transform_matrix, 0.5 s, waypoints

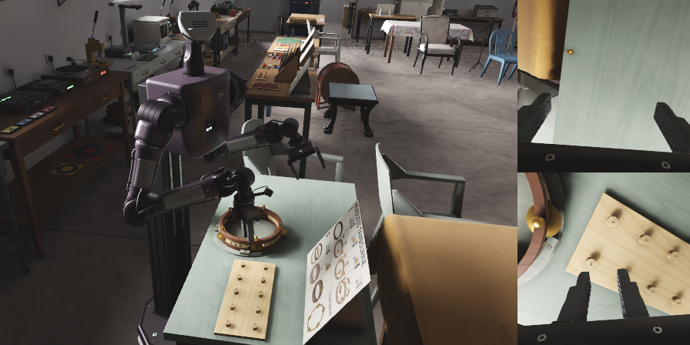R 365 -150 138, 16 -5 -99, 80 -58 16, 28. L 399 319 195, 46 13 -88, -78 -41 -47, 110. Base. Camera 919 -1183 973, -40 80 -45, 88 47 3
right matrix: 0.584 0.796 0.162 0.365 0.810 -0.585 -0.048 -0.150 0.057 0.159 -0.986 0.138; gripper: 0.028
left matrix: 0.420 -0.783 0.458 0.399 -0.904 -0.407 0.134 0.319 0.081 -0.470 -0.879 0.195; gripper: 0.110
base: 0.000 0.000 0.000

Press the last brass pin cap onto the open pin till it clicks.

right matrix: 0.784 0.505 0.362 0.387 0.572 -0.814 -0.103 -0.263 0.242 0.287 -0.927 0.174
left matrix: 0.421 -0.784 0.457 0.399 -0.904 -0.407 0.134 0.319 0.080 -0.469 -0.879 0.195
